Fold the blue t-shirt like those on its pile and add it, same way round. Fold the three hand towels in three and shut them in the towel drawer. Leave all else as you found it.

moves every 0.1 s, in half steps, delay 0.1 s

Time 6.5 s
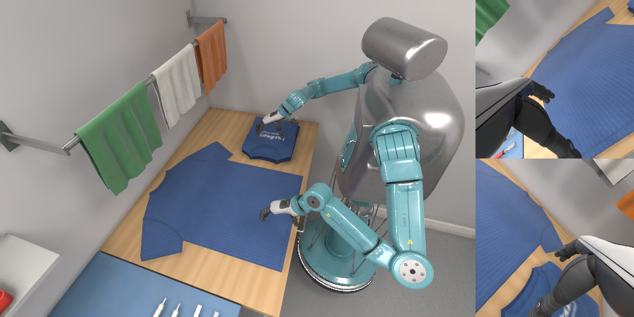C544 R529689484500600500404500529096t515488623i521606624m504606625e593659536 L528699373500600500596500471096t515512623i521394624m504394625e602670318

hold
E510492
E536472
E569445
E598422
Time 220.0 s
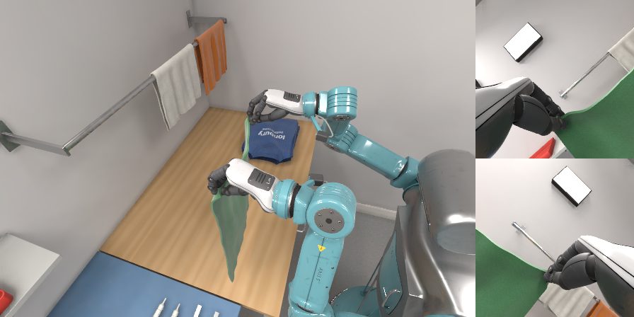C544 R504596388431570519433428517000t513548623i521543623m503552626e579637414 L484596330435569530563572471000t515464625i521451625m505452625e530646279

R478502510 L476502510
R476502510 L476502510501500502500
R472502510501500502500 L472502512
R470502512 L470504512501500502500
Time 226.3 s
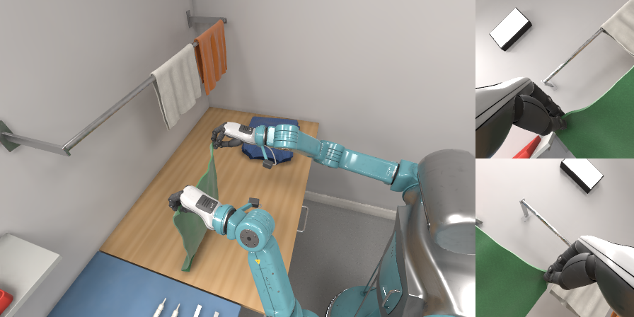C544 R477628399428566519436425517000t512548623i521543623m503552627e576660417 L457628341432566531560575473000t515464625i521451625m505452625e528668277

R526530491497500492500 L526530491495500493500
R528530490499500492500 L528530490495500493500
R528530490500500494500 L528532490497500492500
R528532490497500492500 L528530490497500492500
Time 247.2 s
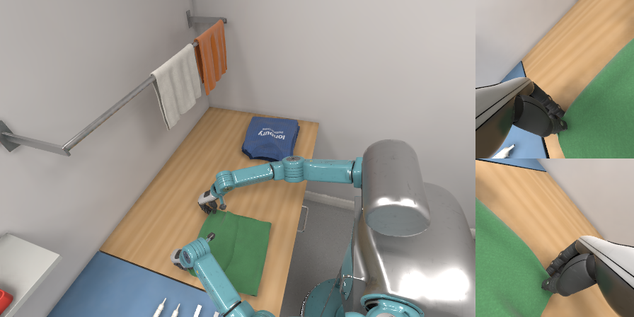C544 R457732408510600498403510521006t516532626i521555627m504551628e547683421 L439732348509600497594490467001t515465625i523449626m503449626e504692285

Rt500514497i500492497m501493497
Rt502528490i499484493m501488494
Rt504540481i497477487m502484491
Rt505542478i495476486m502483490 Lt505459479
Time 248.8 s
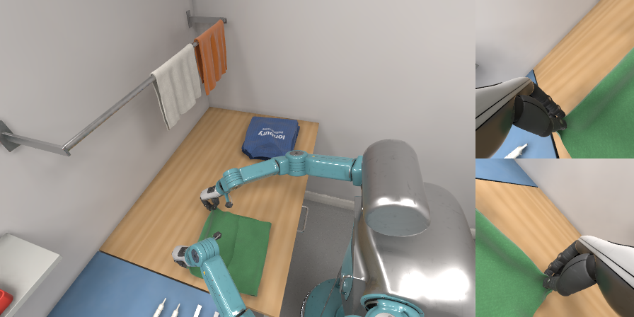C544 R458724407496600501402496522000t515536625i522549625m504550627e551684430 L441724347496600501594504466000t515464625i522450626m504450626e504694278

R502490499501500504500 L502490499501500504500
hold
hold
hold
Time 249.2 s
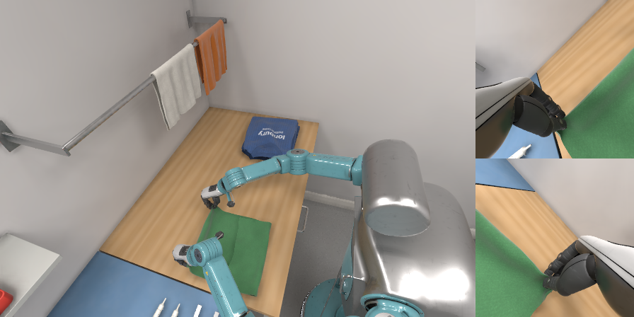C544 R459721407493600501403493522000t515536625i522549625m504550627e552684432 L442721347494600502594507467000t515464625i522450626m504450626e504694277

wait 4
R506492498501500502500 L506492498501500502500e497494491
R511484496 L511484496501500504500
R515478495501500504500 L515478495501502504500
R517476494502498506500 L517476494501502504500
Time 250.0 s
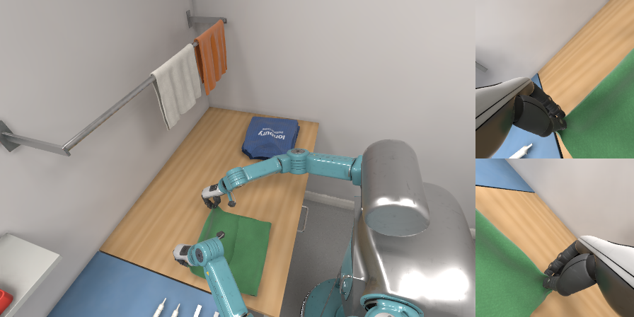C544 R460719407492600502403492522000t515536625i522549625m504550627e554683434 L443719346492600503594509466000t515464625i522450626m504450626e504694275

R521474495500498506500 L521474493502500506500
R525474493500498506500 L525472493502502506500
R528474490502498506500 L529472492502502506500
R528474490502500506500 L530476490503500508500
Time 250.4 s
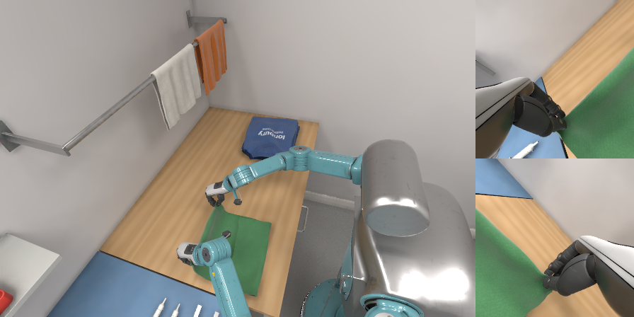C544 R465713405487599503403486520000t515536625i522550625m504550627e557683438 L448713345488599504593513465000t515464625i522450626m504450626e505694271

R528476490501500508500 L530478490503500508500
R530478490501500508500 L530478490503500508500
R530482490503500508500 L528480490503500508500
R528484490503500508500 L526484491505500507500
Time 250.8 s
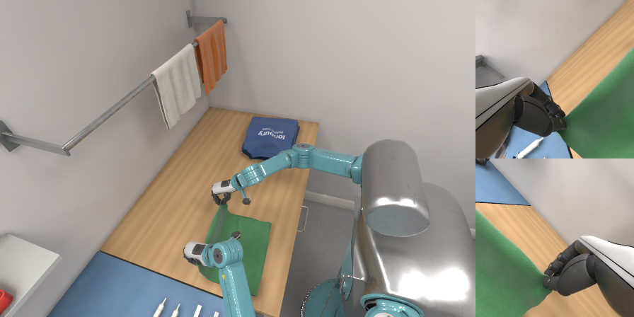C544 R471708403481598504404480520000t515536625i522550625m504550627e560684442 L454708343481598507592520466000t515464625i522450626m504450626e506695266

R525488491500500506500 L525488491502500506500
R519490493499500504500 L521490493501500504500
R511494496 L511494496501500502500
hold
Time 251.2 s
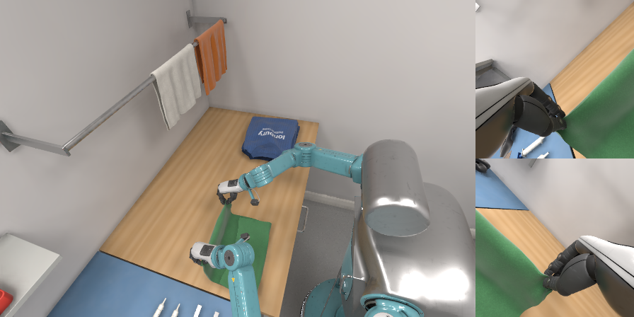C544 R476706401476597504405476520000t515536625i522550625m504550627e562684443 L459706341478597508591524466000t515464625i522450626m504450626e506696264

hold
hold
hold
B494500500
B481500500
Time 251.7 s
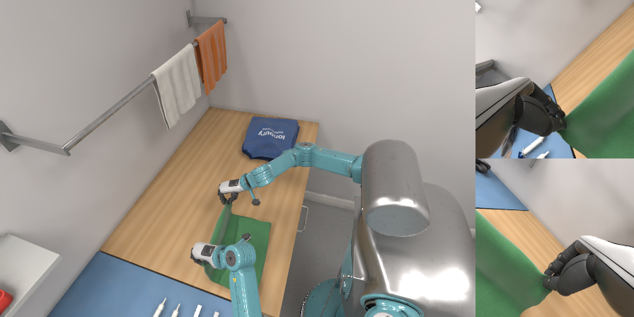C544 R476705401476597504405476520000t515536625i522550625m504550627e562684443 L459705341478597508591524466000t515464625i522450626m504450626e506696264

B467500500
B457500500
B456500501
B465500501
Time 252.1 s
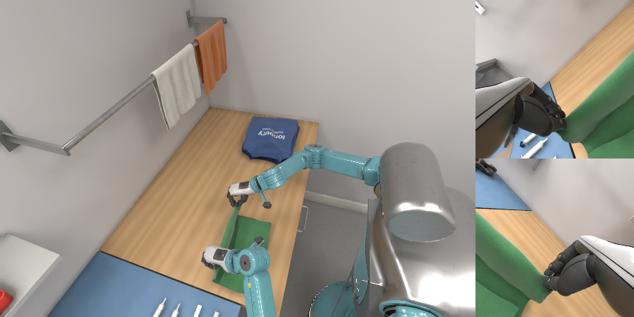C544 R491705396476597504405476520000t515536625i522550625m504550627e579684437 L474705336478597508591524466000t515464625i522450626m504450626e523696258

B480500500
hold
L496504501
hold
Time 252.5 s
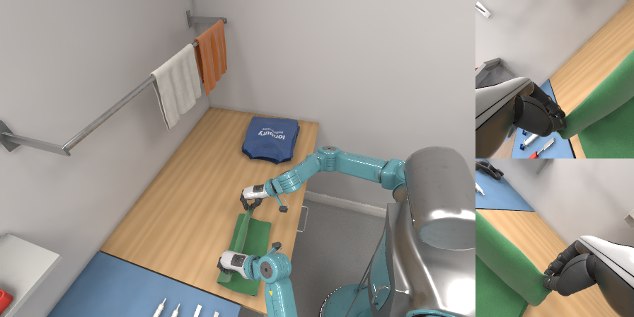C544 R498705393476597504405476520000t515536625i522550625m504550627e584684436 L481705333477597508591524466000t515464625i522450626m504450626e528696256

hold
hold
hold
R508506497501500502500 L508506497501500502500
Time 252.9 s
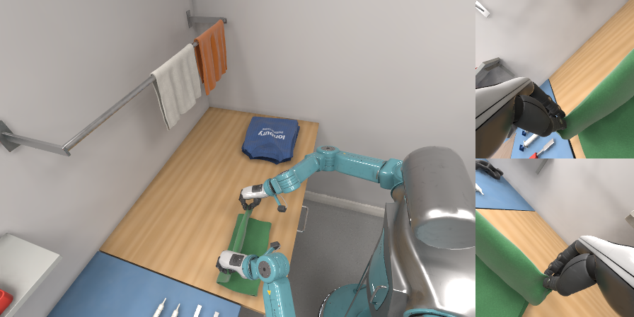C544 R497705394476597504405476520000t515536625i522550625m504550627e584684436 L480705333478597508591524466000t515464625i522450626m504450626e528696256

R515510495502500506500 L515510495502500506500
R521516495503500508500 L521514493503500508500
R523518492501500508500 L523518492503500508500
R525522492501500510500 L526522491503500509500
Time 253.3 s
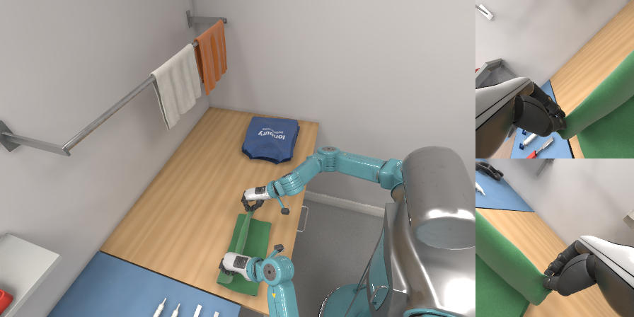C544 R501708392472596506406472519000t515536625i522550625m504550627e587688437 L484708332474596510590528467000t515464625i522450626m504450626e531699252

R526524491501500510500 L529524492504500511500
R529528492501500510500 L528526490504500511500
R529530492504500511500 L526528491503502509500
R526530491503500509500 L525530492503502509500
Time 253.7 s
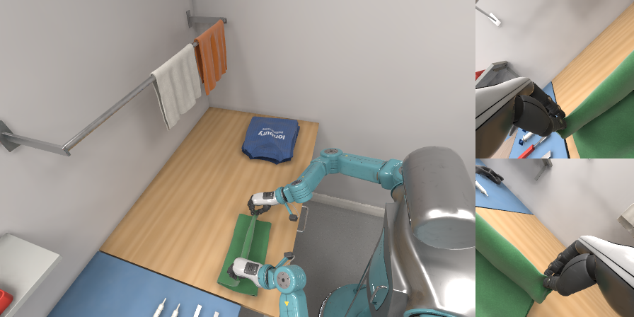C544 R506712391466594507408465519000t515536625i522550625m504550627e591692439 L489712330467594512588535467000t515464625i522450626m504450626e534703248

R523530492501500508500 L525530492503500508500
R523532492501500508500i496476487 L523532492503500508500
R521532493503500508500 L521532493503500508500
R519530493503500508500e518514502 L519530493503500508500
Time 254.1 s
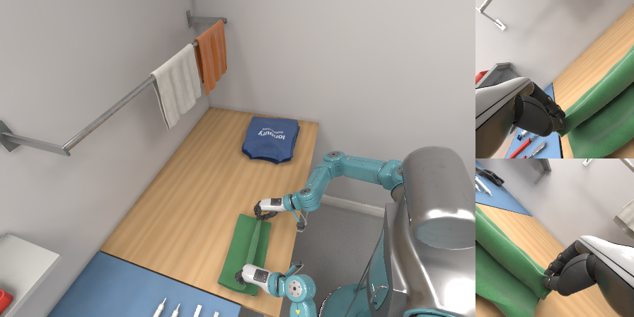C544 R511720389459591508411458518000t515536625i522550625m504550627e597699439 L494720329460591515585542468000t515463625i522450626m504450626e541708243

R517528494502500506500 L515528495502500506500
R513522495499500504500 L513524495501500504500
R509518497499500504500 L511520496501500504500
R506512498
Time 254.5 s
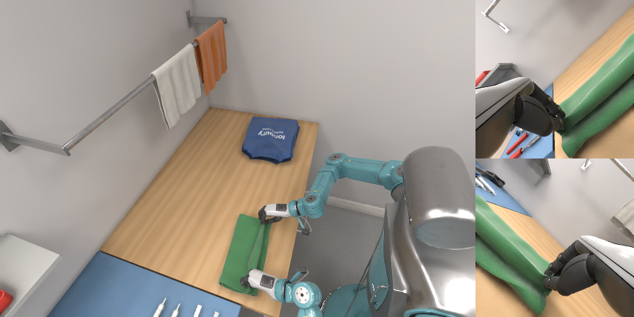C544 R514725388455589509413454518000t515536625i522550625m504550627e600701439 L498725328457589516583546468000t515463625i522450626m504450626e545711240

L502504499
Le497494497
hold
hold
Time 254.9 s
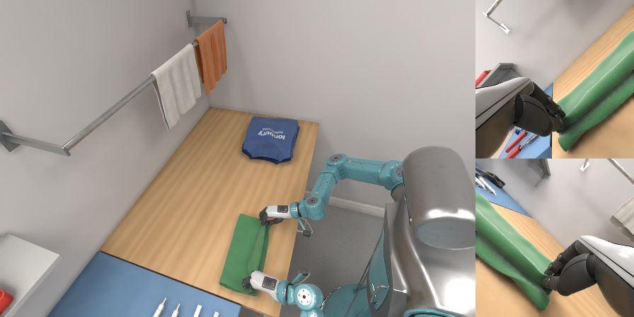C544 R515726388454588509413453518000t515536625i522550625m504550627e601701439 L498726327456588516583547469000t515463625i522450626m504450626e545710240

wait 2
R498500501
L498500501
R498500501
hold
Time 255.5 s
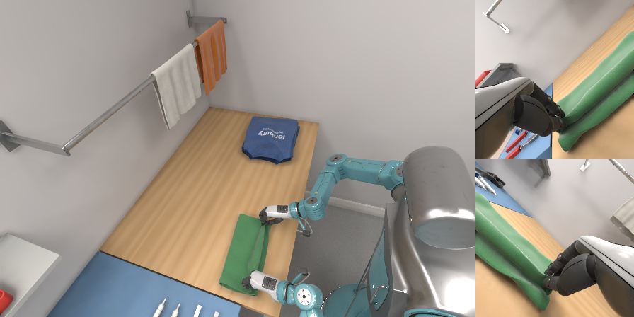C544 R515726388454588509413453518000t515536625i522550625m504550627e601701439 L498726327456589516583546469000t515463625i522450626m504450626e545710240

hold
Rt505539480 Lt505461480i496527485
Rt503528487i498486492m500493494 Lt503473488i497517492m500506495
Rt501505497i499507499m500511499 Lt501496496i499494500m500490499
Rt500487500i500519501m500517500 Lt500513500i499481500m500484500
Rt501483500i502520500m501521499 Lt500516500i499479500m500480500
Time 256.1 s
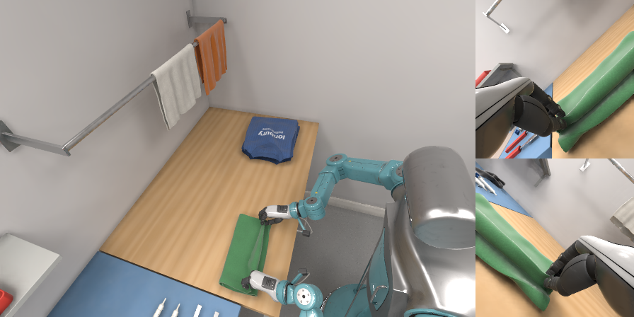C544 R515726388454588509413453518003t514537623i519555625m503556626e600701439 L498726327456589516583547469002t515463624i522446626m504445625e545710240

Rt501482501i502518500 Lt500518501i499480498m500485500
Rt500492500i501507500m500507499 Lt500508500i500492499m500493499
Rt500499500m500501500 Lt500502500i500499500m500498500
Rm500499500 Lt500499500
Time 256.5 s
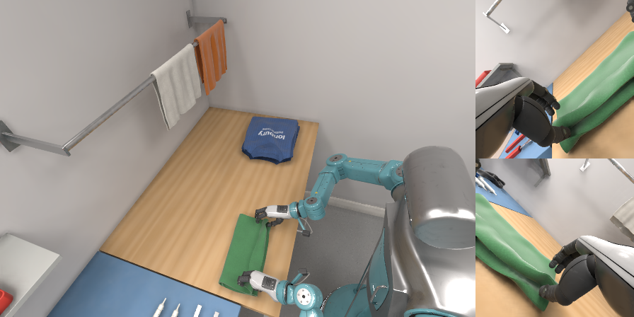C544 R514726388454588509413453518037t515521624i521573625m504573625e601701439 L498726327456589516583547469037t515479624i521426625m504428625e545710240

Ri500499500
hold
R502500499 L502498499
hold
R504498499 L503498497
R504498499
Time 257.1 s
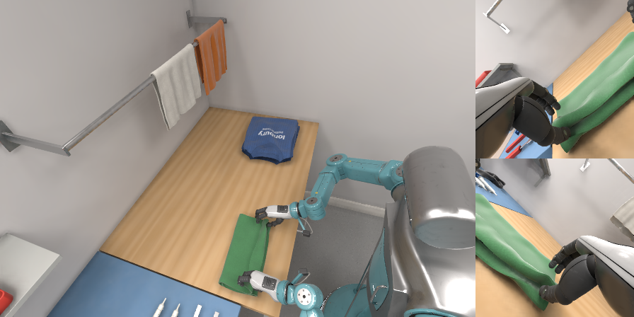C544 R515726388454588509413453518035t515522624i521572626m504572625e601701439 L498726327456588516583547469036t515478624i521428626m504428625e545710239

R504498499 L504498499
R504496499 L506498498
R506496498 L506498498
R508496497 L508496497
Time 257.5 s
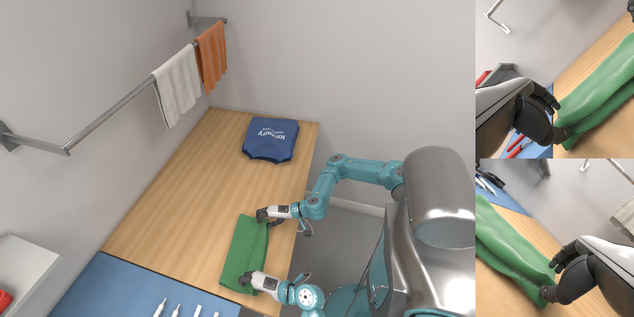C544 R516725387454588509413453518035t515522624i521572626m504572625e601701439 L499725327456588516583547469036t515478624i521428626m504428625e545710239

R513496495 L511494496
R517494494 L517492494
R521490493 L521490493
R521488495 L521488493
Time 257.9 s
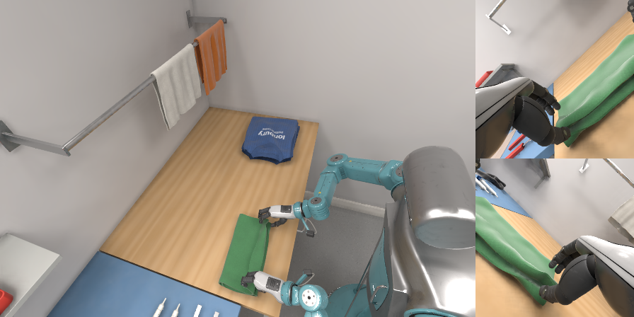C544 R519724386454588509413453518035t515522624i521572626m504572625e602702440 L502724326456588516583547469036t515478624i521428626m504428625e546710238

R515484495 L515486495
R506478498 L506480498
R498468501 L498468501
R494460502e482478504 L494458502
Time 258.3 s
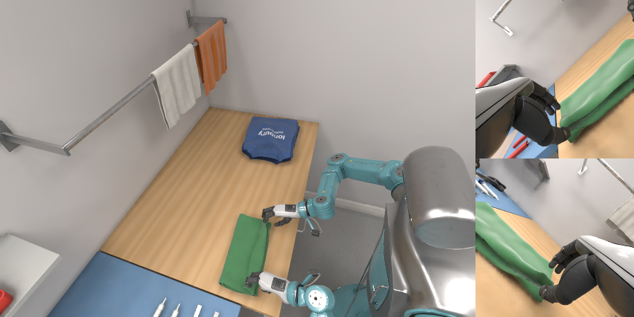C544 R521720386454588509413453518035t515522624i521572626m504572625e601701440 L505720325456588516583547469036t515478624i521428626m504428625e545709239

R492456503e480476505 L492456503
R491456503501500502500e482478502 L491456503501500502500
R487458505502500506500 L489460504502500506500
R485462505503500508500 L485464505505500507500e484486508
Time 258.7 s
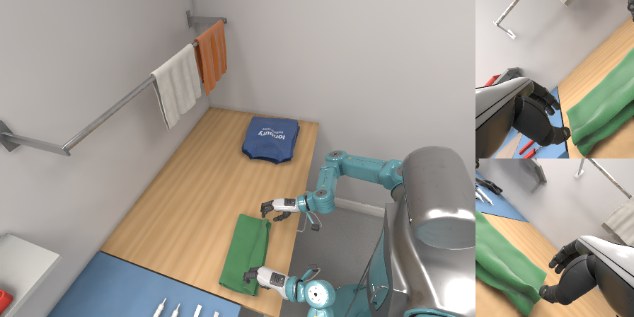C544 R520711386453588509414452518035t515522624i521572626m504572625e597696441 L503710325455588517582548469036t515478624i521428626m504428625e541707241

R479468507501500508500 L479466507505500507500e486486507
R475470508501500510500 L475470508503500509500e488488508
R474472509503500509500 L474472511503500509500
R474476509503500508500 L474476509503500508500
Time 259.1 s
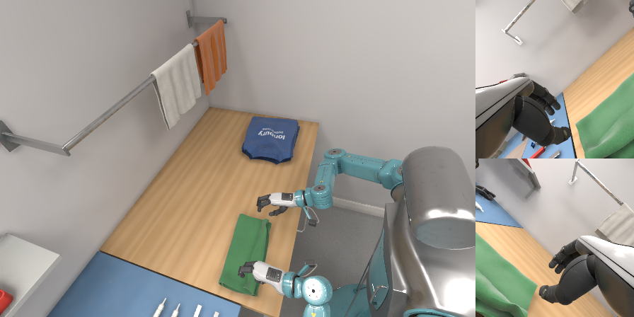C544 R515704388448585510417447517035t515522624i521572626m504572625e596694441 L499704327451585519580553470036t515478624i521428626m504428625e538704243

R474478509500500506500 L473476507502500506500
R479480507500500506500 L477480508502500506500
R487488505 L487488505
hold
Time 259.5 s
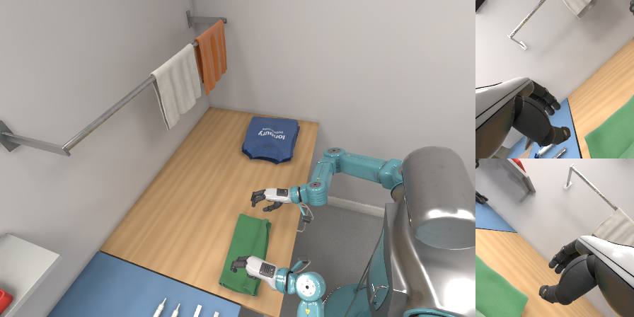C544 R510699390444582511420443517035t515522624i521572626m504572625e594692441 L493699329447582520577557471036t515478624i521428626m504428625e536703245

hold
hold
hold
R496508495500500494500t500497500i500503500m500503500 L498508507498500494500t500503500i500497500m500497500
R492516490497500486500t500492500i500508500m500508500 L496516514495498487500t500508500i500492500m500492500
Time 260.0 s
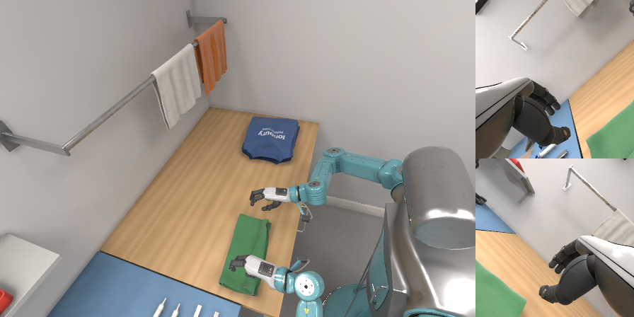C544 R509699390444582511419443517035t515522624i521572626m504572625e593692440 L492699329447582520577557471036t515478624i521428626m504428625e536703245

R487520487495500480500t500492500 L496522518493498481500
R487522486495502479500 L495524521493500479500
R487526486494502477500 L493526522492500477500
R486530484495502474500e472490480 L493528522492498475500
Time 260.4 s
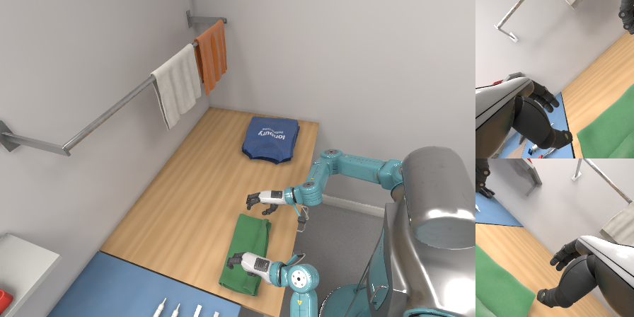C544 R507704387457590509412456519051t515514624i522580626m504580625e588692436 L492704333459590515584544469051t515486624i521420626m504420625e533703252

R485532486495502472500 L493530523491498474500
R485532486494502470500 L493534522490498472500
R485534488493502468500 L492534520490498470500
R486534490493502468500 L493534517490498470500
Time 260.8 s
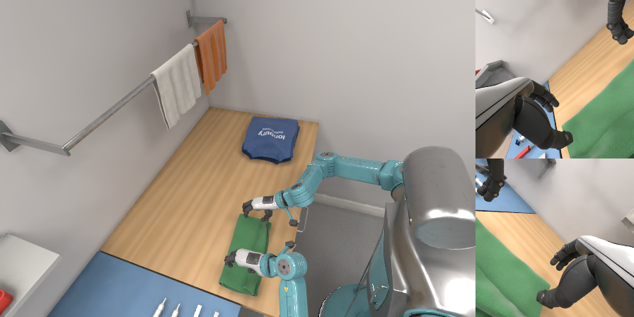C544 R505711383477597505405477522051t515514624i522580626m504580625e582690431 L491711338478597508592523468051t515486624i521420626m504420625e531702261

R489536491493500468500 L492534513490500470500e490488531
R492536494492500471500 L493536511490500470500e490488527
R495534498495502479500 L496536506492498477500
R496534501497502486500 L499534503495498487500
